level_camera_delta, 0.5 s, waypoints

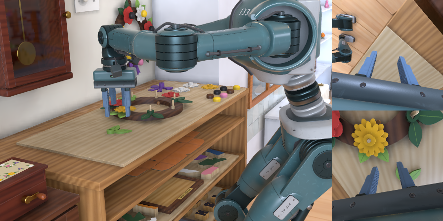R -179 405 1513, 1 100 1, 84 0 -54, 40. L -147 347 1185, 0 100 0, -100 0 6, 46. Base. Camera 492, -1 28 96, 100 4 0

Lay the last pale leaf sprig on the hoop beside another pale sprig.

R478531393499500501500 L500500500 B500500500
